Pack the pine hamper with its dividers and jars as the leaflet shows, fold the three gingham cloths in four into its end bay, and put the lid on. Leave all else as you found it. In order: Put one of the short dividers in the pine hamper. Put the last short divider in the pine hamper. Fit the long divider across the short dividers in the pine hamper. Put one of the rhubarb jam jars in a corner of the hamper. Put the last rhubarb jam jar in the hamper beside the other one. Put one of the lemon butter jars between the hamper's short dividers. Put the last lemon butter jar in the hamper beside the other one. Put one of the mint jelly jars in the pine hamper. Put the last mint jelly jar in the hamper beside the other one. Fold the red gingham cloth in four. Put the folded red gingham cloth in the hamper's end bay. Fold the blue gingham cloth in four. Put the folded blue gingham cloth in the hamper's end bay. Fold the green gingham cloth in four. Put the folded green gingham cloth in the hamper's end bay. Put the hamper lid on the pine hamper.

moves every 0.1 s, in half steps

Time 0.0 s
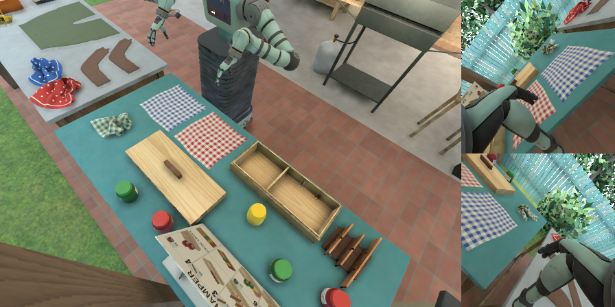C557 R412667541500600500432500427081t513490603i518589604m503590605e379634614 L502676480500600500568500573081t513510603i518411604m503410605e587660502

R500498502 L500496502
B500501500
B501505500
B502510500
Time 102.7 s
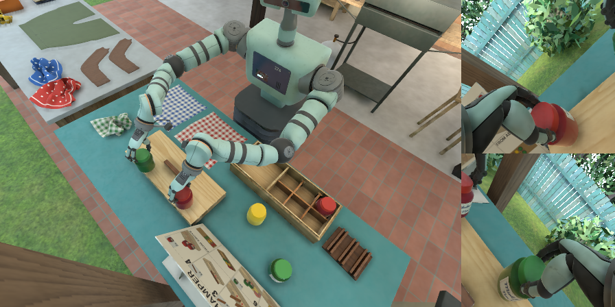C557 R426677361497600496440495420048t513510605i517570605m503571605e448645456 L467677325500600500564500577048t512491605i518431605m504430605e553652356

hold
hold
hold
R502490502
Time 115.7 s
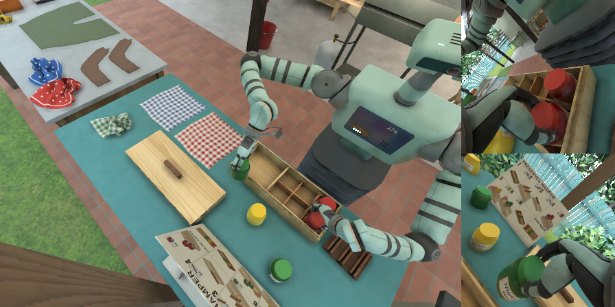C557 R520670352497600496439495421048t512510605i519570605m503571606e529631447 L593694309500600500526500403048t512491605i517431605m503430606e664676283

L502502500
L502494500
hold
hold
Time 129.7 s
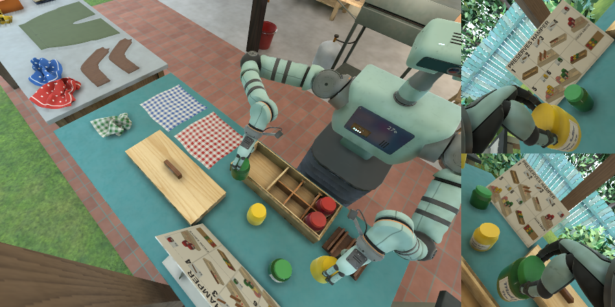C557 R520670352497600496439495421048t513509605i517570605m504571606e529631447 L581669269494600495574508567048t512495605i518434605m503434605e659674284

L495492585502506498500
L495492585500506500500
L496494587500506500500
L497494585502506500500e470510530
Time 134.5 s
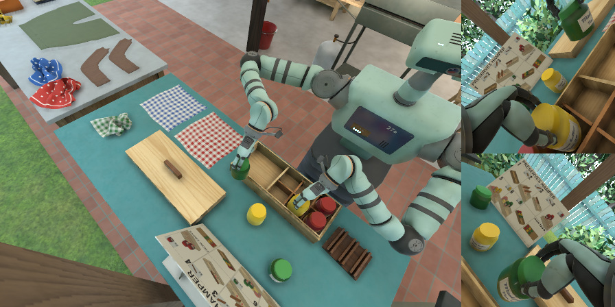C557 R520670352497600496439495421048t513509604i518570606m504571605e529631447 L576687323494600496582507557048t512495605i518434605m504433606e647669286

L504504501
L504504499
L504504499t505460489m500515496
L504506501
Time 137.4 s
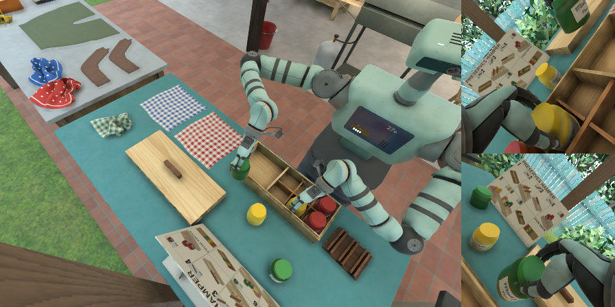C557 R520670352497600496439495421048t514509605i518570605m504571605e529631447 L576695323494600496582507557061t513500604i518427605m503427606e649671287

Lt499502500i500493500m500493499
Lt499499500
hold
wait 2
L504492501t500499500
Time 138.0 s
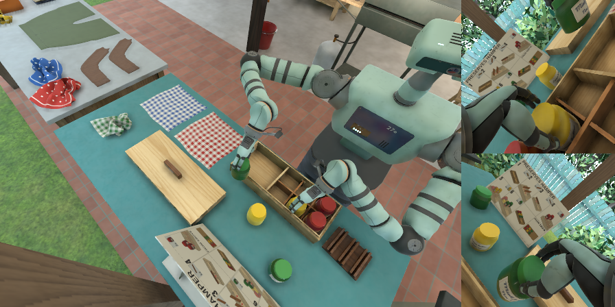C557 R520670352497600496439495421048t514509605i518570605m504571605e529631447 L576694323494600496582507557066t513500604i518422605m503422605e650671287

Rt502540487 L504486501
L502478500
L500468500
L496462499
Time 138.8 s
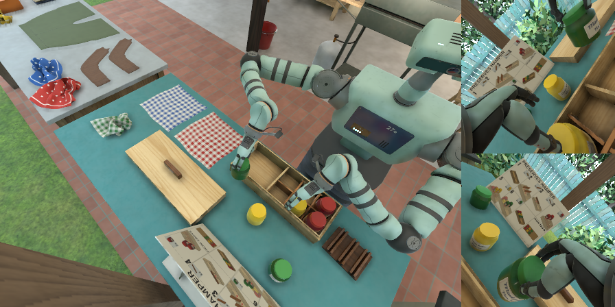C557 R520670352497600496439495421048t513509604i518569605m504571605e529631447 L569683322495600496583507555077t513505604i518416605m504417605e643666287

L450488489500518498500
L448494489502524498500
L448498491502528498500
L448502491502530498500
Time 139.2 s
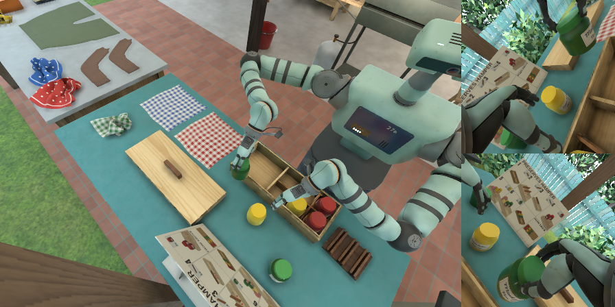C557 R520670352497600496439495421048t513509604i518569605m504571605e529631447 L557683319498600497592503539078t513506604i518415605m504416605e639661287

L448502491502532498500
L448502491504532497500
L450502491504530499500
L454506490502524500500
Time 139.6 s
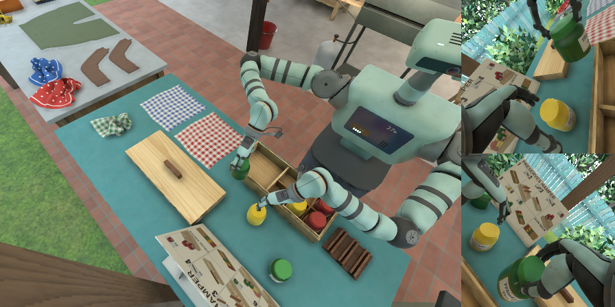C557 R520670352497600496439495421048t513509604i518569605m504571605e529631447 L545684317500600500599500517078t513506604i518415605m504416605e635657289

L461512493500518500500
L471514496500512502500
L481514496500506502500
L490512497
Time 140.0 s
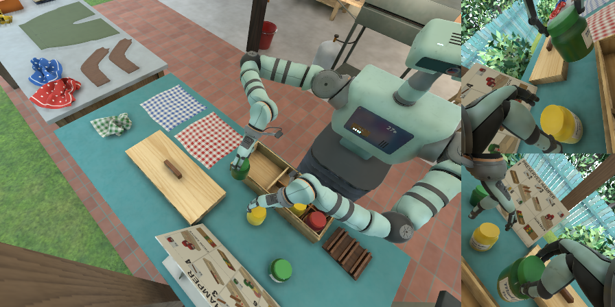C557 R520670352497600496439495421048t513509604i518569605m504571605e529631447 L539688316501600500600499509078t513506604i518415605m504416605e631655292

L494506499
hold
hold
hold
L504502501
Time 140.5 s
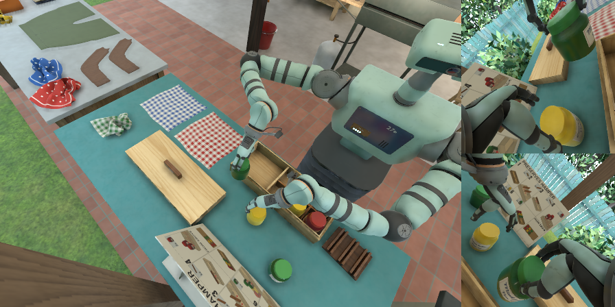C557 R520670352497600496439495421048t513509604i518569605m504571605e529631447 L538689316500600500600500510078t513506604i518415605m504416605e630656293

L502508502
L501514504500502502500
L501516504
L503518504
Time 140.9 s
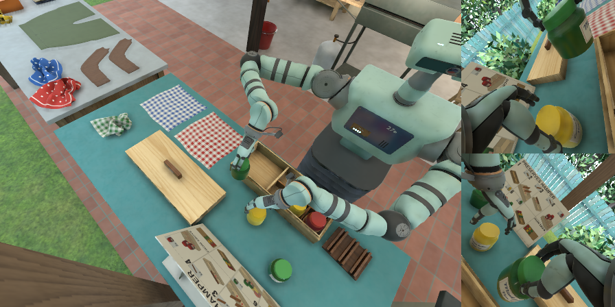C557 R520670352497600496439495421048t513509604i518569605m504571605e529631447 L537692317500600500600500509078t513506604i518415605m504416605e631657294

L504518501
L504514501
L504510501
hold
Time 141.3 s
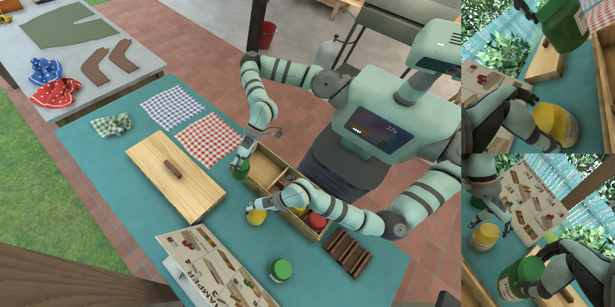C557 R520670352497600496439495421048t513509604i518569605m504571605e529631447 L537696317500600500600500509078t513506604i518415605m504416605e631659295

L502498500
hold
hold
Lt500496500i500503500m500503500
Lt500494500i500505500m500506500
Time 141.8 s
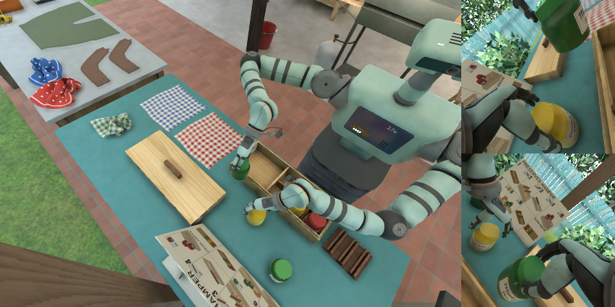C557 R520670352497600496439495421048t513509604i518569605m504571605e529631447 L537697317500600500600500509074t513504604i518418606m504417605e631659295

Lt500494500
Lt500494500i500504500m500505500
Lt500494500i500504500m500505500
Lt500494500i500504500m500505500
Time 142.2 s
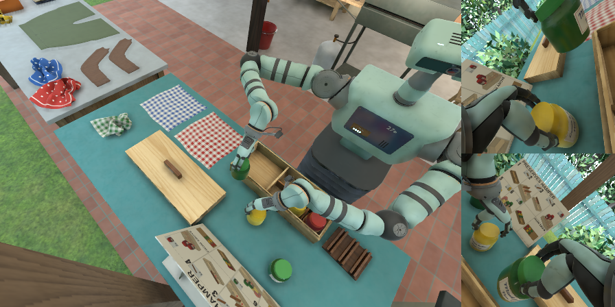C557 R520670352497600496439495421048t513509604i518569605m504571605e529631447 L537697317500600500600500509060t513496604i518423606m504424605e631659295

Lt500494500i500504500m500505500
Lt500495500i500504500m500505500
Lt500500501i500504500m500505500
Lt500501500i500504500m500505500
Li500505500m499500500
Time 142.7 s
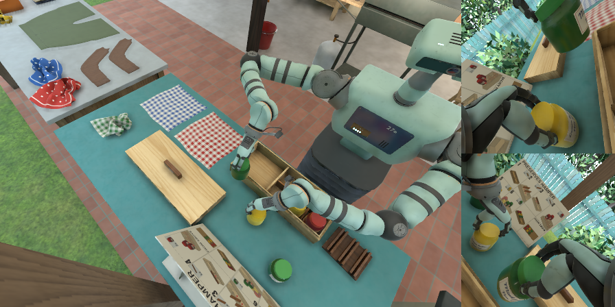C557 R520670352497600496439495421048t513509604i518569605m504571605e529631447 L537697317500600500600500509054t513495605i518429605m504430605e631659295

Lt500501500m500499500
Lt500499500i500500499m500501500
Lt501484499i500508499m500506499
Lt502469495i499518497m500511498
Lt503460490i499526495m500514497
hold
Lt503460488i499527493m501516496
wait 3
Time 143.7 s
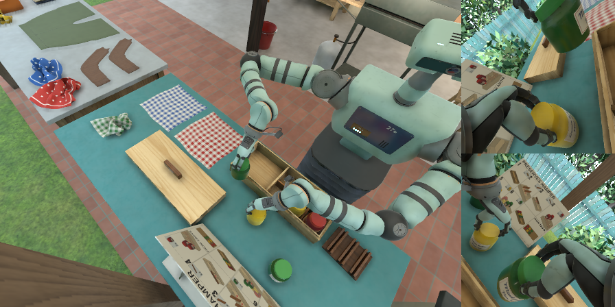C557 R520670352497600496439495421048t513509604i518569605m504571605e529631447 L537697317500600500600500509048t513492605i518432605m503431605e631659295

L504490499
L504484499
L504472501
L504462501
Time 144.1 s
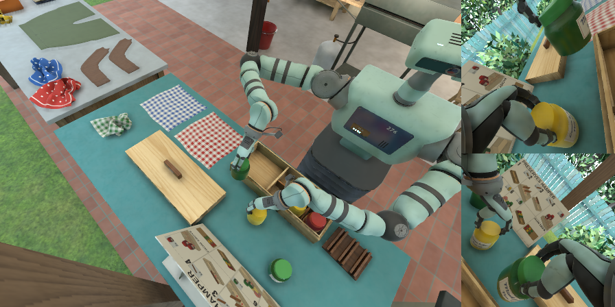C557 R520670352497600496440495421048t513509604i518569605m504571605e529631447 L537693317500600500600500509048t513492605i518432605m503431605e631658294

L504450501
L504446501
L504446501
L508448503
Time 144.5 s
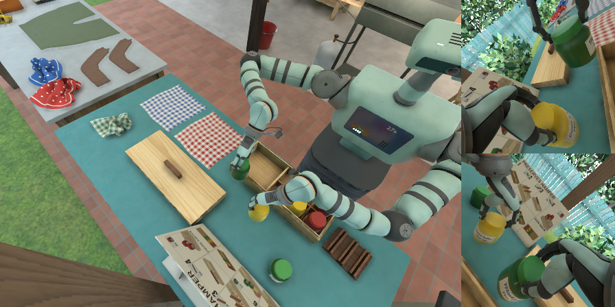C557 R520670352497600496439495421048t513509604i518569605m504571605e529631447 L537683317500600500600500509048t513492605i518432605m503431605e630654293

Rt504540487m501486497 L515448508
L524448513
L535450517
L543454520500502500500
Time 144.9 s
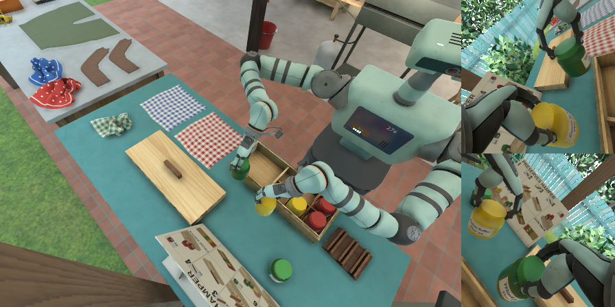C557 R520670352497600496440495421048t513509604i518570606m504571605e529631447 L543673320499600500600501509048t513492605i518432605m503431605e630650290

L552464523500506500500
L560474524500510500500
L568484525500514498500
L572490526500516498500
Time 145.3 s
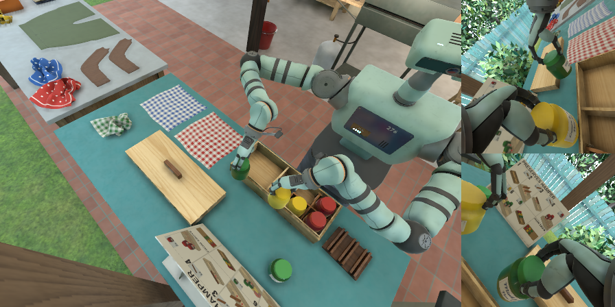C557 R520670352497600496440495421048t513509604i518570606m504571605e529631447 L556669325499600500600501500048t513492605i518432605m503431605e635650285

L574494526500516498500
L574494526502516498500
L574494526502516498500
L574492526500516498500
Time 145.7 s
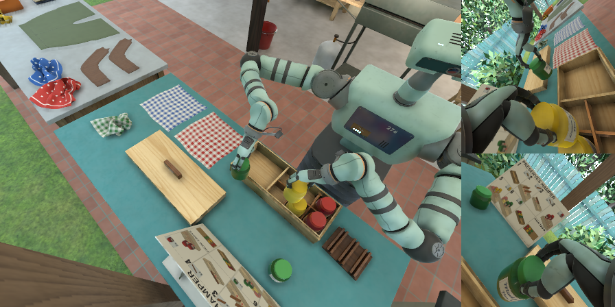C557 R520670352497600496440495421048t513509604i518570606m504571605e529631447 L571669331499600500599501488048t513492605i518432605m503431605e643652279

L574494526500518498500
L574496526502518498500
L570496525502514500500
L562500522500512500500
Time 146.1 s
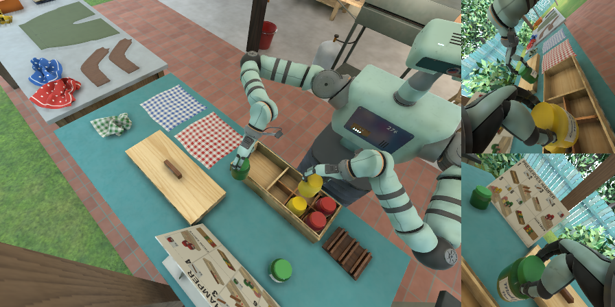C557 R520670352497600496440495421048t513509604i518570606m504571605e529631447 L586668337498600500597502477048t513492605i518432605m503431605e649652275

L547506516500510498500
L532514512500508498500
L517520506
L506522503
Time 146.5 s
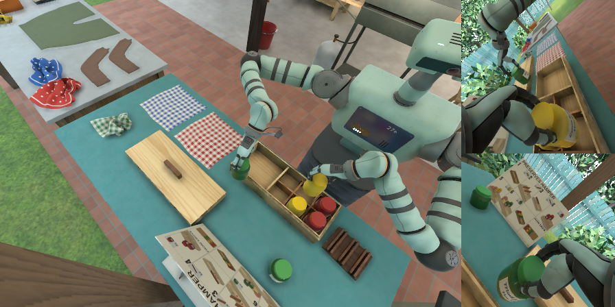C557 R520670352497600496439495421048t513509604i518570606m504571605e529631447 L591673338499600500596501473048t513492605i518432605m503431605e653655274

L504522501
L504518501e511528509
L504510501e509522507
L504504501e505512503
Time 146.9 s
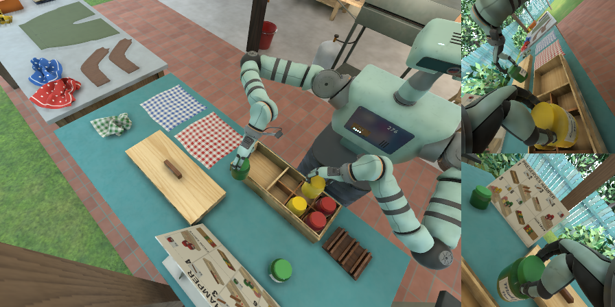C557 R520670352497600496440495421048t513509604i518570606m504571605e529631447 L591677339499600500596501473048t513492605i518432605m503431605e655660276

L504500499e502506500
Le502502500
hold
hold
L502496502
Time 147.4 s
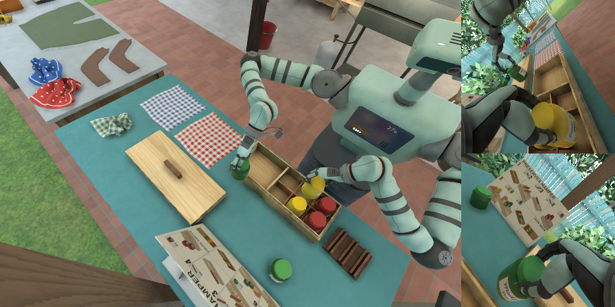C557 R520670352497600496439495421048t513509604i518570606m504571605e529631447 L591678338500600500596500473048t513492605i518432605m503431605e655661276

L502498502
L504500501
L504502501
L504504499
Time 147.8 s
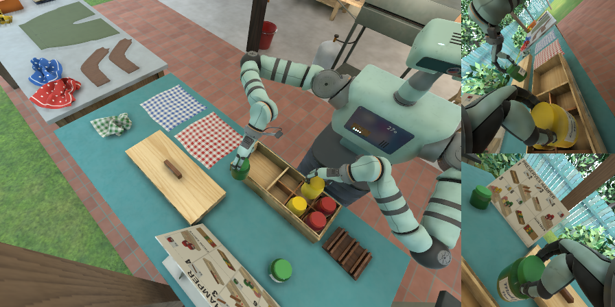C557 R520670352497600496439495421048t513509604i518570606m504571605e529631447 L591679339499600500596500473048t513492605i518432605m503431605e655662277

Rt505540487i498473494 L504504499
L504506501
L502506502
L502506502
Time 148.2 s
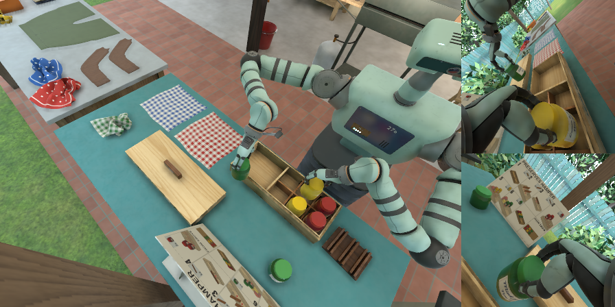C557 R520670352497600496439495421048t515509605i517570605m504570605e529631447 L591681339499600500596501473048t513492605i518432605m503431605e656663277

L504506499
L504506499
L504506499
L504506501
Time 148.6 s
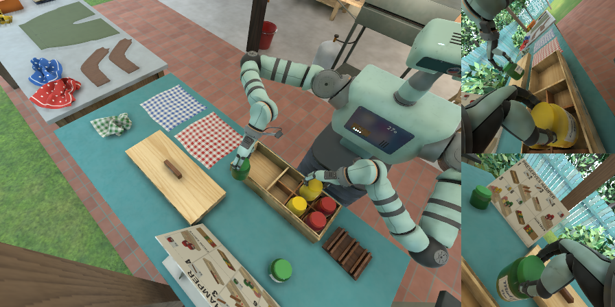C557 R520670352497600496439495421048t516509605i517570605m504570605e529631447 L591684339500600500596500473048t513492605i518432605m503431605e658665278

Rt501540487 L502504502
L502504502
L504506499
L504506499
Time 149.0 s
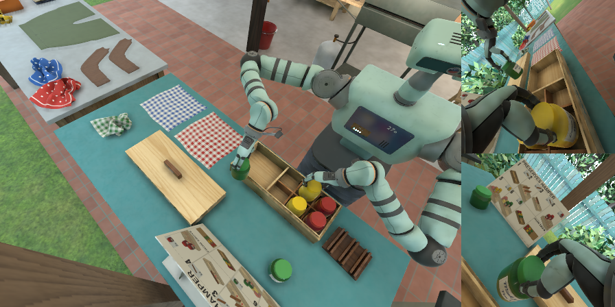C557 R520670352497600496439495421048t515509605i517570605m504570605e529631447 L591686339500600500596500473048t513492605i518432605m503431605e659667278

L504506499
L504506501
L502506502
L502506502
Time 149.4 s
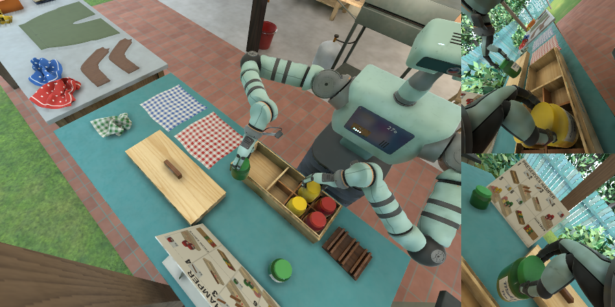C557 R520670352497600496440495421048t515509605i517570605m504570605e529631447 L591688339500600500596500473048t513492605i518432605m503431605e660669279

L504504499
L504504499
Rt501540487 L504506501
L502506502
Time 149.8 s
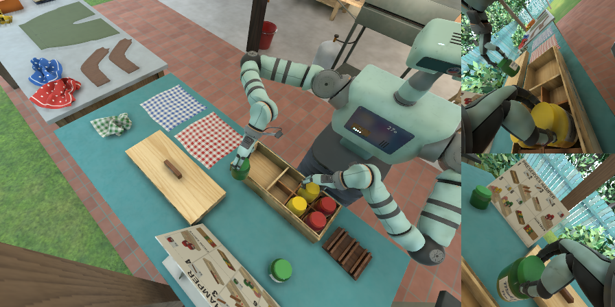C557 R520670352497600496439495421048t514509605i517570605m504570605e529631447 L592691339500600500596500473048t513492605i518432605m503431605e661670280

L502506500
L504506499
L504506501
L502506502
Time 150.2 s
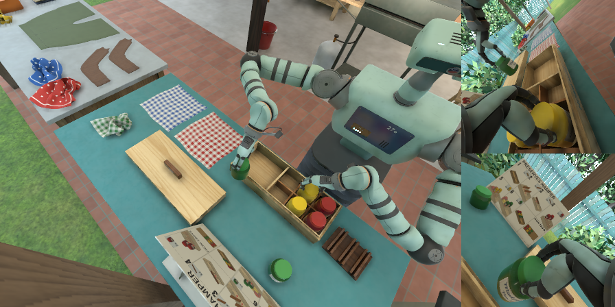C557 R520670352497600496439495421048t513509604i517570605m504571605e529631447 L591693339499600500596500473048t513492605i518432605m503431605e662672280

L502504500
L504504499
L504504501
L504502501
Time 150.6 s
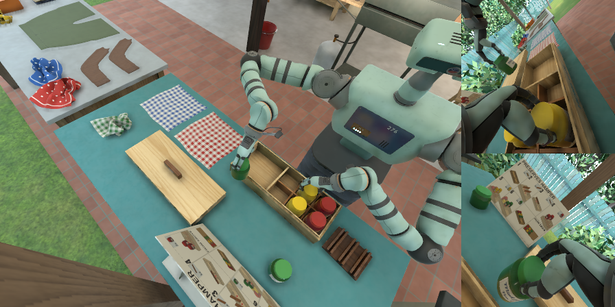C557 R520670352497600496439495421048t513509604i517570605m504571605e529631447 L591695339499600500596501473048t512492605i518432605m503431605e663673281

L504494499
hold
hold
hold
